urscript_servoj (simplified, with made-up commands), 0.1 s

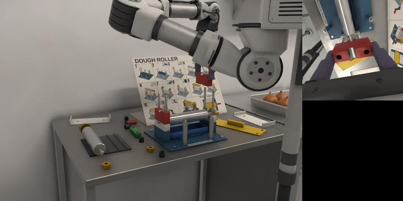R joints -10 110 72 130 -116 -91 12, 407 -293 224, 1 0 -100, 70 -71 1, 71. Torso joints 688. Base. Camera 266 776 400, 30 -92 -25, -95 -31 0
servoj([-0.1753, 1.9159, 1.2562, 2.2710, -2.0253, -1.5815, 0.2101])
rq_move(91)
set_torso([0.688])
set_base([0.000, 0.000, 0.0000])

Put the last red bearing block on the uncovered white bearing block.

servoj([-0.1133, 1.8786, 1.2430, 2.2846, -2.0141, -1.6055, 0.1284])
rq_move(113)
set_base([0.000, 0.000, 0.0001])
